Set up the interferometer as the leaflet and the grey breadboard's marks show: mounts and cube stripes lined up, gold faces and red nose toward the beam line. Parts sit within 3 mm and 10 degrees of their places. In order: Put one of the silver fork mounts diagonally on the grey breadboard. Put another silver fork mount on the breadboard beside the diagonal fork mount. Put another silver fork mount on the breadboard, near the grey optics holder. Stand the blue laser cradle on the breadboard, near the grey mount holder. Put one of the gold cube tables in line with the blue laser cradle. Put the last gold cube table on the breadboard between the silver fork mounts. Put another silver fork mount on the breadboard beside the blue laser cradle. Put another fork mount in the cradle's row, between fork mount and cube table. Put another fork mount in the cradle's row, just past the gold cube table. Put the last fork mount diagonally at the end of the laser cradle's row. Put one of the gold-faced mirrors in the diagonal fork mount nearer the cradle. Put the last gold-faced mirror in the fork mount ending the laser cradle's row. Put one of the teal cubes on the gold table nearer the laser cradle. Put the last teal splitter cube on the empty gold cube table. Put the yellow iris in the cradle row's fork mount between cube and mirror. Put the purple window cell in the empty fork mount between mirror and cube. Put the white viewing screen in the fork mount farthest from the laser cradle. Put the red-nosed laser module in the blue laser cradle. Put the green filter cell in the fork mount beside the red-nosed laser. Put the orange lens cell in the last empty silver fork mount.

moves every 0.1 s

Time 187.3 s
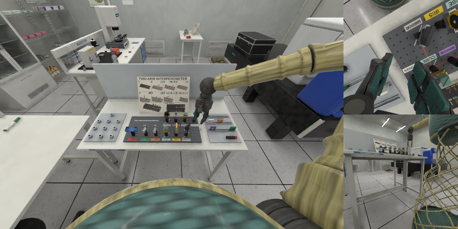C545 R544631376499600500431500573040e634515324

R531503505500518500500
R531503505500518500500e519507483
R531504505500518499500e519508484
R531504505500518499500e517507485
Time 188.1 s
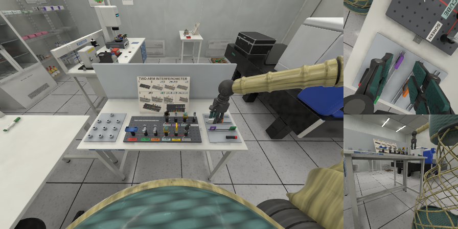C545 R570638380500600500480500598040e649521311

R513524502500517500500
R506526500500513499500e498507509
R501525500500509499500e496507511
R499520500
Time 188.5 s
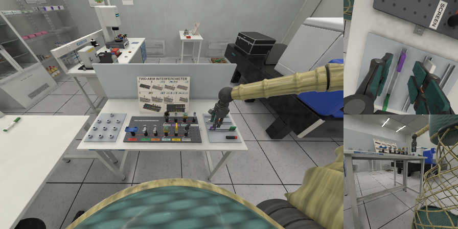C545 R573649381500600500498500600040e649524314

R499514500
R500507500
hold
hold
hold
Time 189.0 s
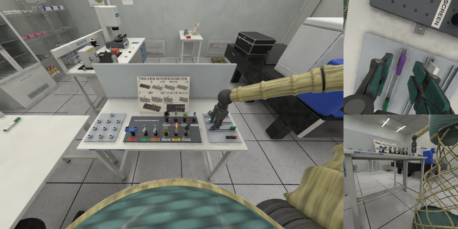C545 R573652381500600500497500600040e648525316

R499503500500501500500
R498507500500502500500
R498513500
R499517500
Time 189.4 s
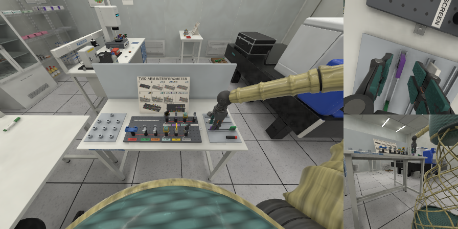C545 R572655381500600500499500600040e647526318

R499514499e499507506
R499509499
R500504499
hold
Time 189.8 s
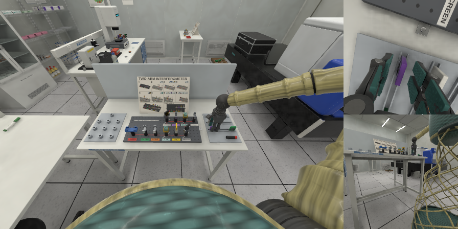C545 R572660381500600500499500600040e646528320

hold
R499500500500500500460
hold
hold
